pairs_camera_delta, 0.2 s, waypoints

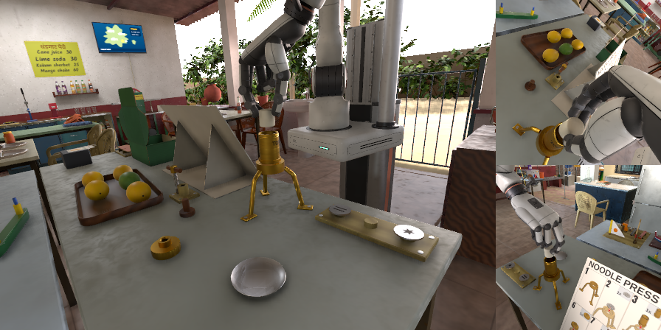R 42 -134 599, 8 96 28, -80 -11 60, 29, tips 22 39 177, 34 89 178, 9 90 178, -14 58 89, -30 56 80. Base. Camera 1115, -9 -95 -30

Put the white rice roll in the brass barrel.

position x=+2 y=+2 z=+4 rotation rx=+0.9 ry=+0.1 rz=-0.2 grip=-15 thumb thumb_x=+0 thumb_y=+3 thumb_z=-1 index index_x=+0 index_y=-1 index_z=+0 middle middle_x=+0 middle_y=-2 middle_z=-1 ring ring_x=+0 ring_y=+0 ring_z=+0 little little_x=+0 little_y=+0 little_z=+1 | base forward=+0 left=+0 turn_left=+0.0
